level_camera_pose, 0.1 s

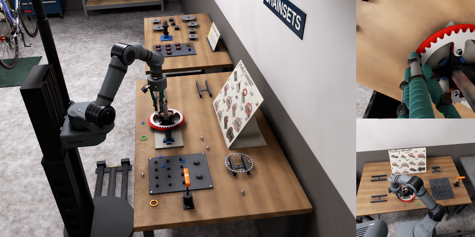R -153 1022 1587, 0 100 1, 100 0 -8, 24. Base. Camera 1070, -3 57 82, 100 5 0
R462755647500600501600500492024 B500500500

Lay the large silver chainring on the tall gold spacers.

R462755647500600501600500492039
